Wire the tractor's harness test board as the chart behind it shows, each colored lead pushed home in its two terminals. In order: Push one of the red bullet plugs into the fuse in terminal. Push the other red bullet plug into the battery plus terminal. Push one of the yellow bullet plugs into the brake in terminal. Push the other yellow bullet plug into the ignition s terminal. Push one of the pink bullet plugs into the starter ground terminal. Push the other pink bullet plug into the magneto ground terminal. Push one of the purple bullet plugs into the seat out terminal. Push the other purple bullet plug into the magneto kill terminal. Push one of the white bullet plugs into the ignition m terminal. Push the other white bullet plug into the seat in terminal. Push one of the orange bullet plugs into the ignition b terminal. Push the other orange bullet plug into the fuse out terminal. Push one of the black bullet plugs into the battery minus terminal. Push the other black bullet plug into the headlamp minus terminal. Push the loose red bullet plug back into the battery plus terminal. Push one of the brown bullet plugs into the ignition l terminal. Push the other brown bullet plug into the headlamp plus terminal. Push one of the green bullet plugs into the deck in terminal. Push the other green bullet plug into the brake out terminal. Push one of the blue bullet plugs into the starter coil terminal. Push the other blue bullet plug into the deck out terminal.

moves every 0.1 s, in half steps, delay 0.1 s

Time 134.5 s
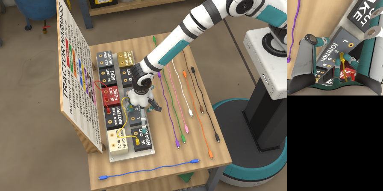C557 R481778417491600502402491516061t500462647i613463629m515535644r484536645l388464630e564654444

Rm506496503
Rm505497502
Rm503498500
R504496502
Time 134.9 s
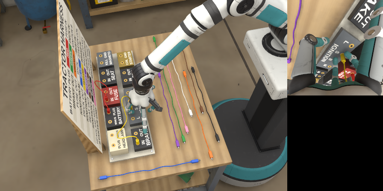C557 R482778417491600502402491516060t500462647i613463629m522531647r478531647l388464630e564654444

R506490501
R506478501
R504470502
R504478502
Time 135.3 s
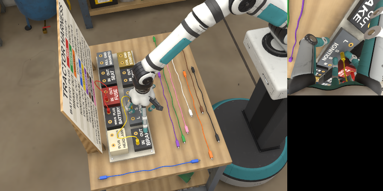C557 R482774417491600502402491516060t500462647i613463629m522531646r478531647l388464630e566651444

R501490502
hold
hold
R504476502498508494500t500502500m499499501r501497500
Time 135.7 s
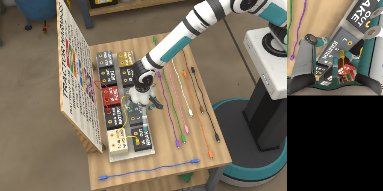C557 R483773417492600502402492516060t500462647i613463629m522531646r478531647l388464630e566651444

R504454502495518486500t500505500m497496501r503495500
R507444503495524482500t500505500m495494500
R513444501495526482500t500505500m496495500r504495500
R522446497494528480500t500505500m496495500r503495500
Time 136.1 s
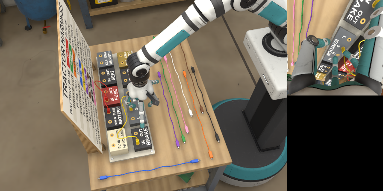C557 R484763417503600499405503532049t500467647i613463629m519526647r481526647l388464630e567650446

R532452493492528481500t500501500m499499500r501499500
R543466493490528482500t500509497i499500501m495493497r505493497l501500500
R550480492489528481500t500501500i500500499m499498500r501499500l499500499
R554494490489528481500t500504499i500501500m498496499r503496499l499500499
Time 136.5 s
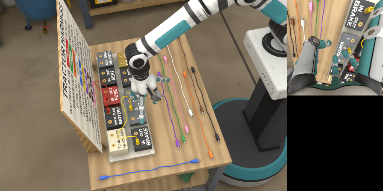C557 R493755414516598490416519551036t500474645i612463630m515521646r485521646l390464632e570646448

R555506489489528483500t500508497i498501502m495493497r505493497l500500499
R557512491487528485500t500499501i504499497m501501500r499501500l496499496
R555518492486528483500i504498496m502503501r498503501l496499496
R550522492484528484500i503499497l496499496
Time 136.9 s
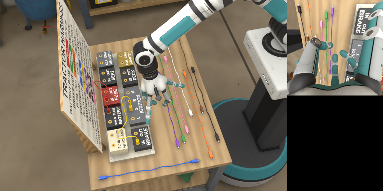C557 R506758411524594477432534565035t500474646i612464630m515520645r485520646l391465632e572643450

R550524492484528487500l496498496
R551526490484530487500
R551526490484528487500
R549530491483528490500l497499497
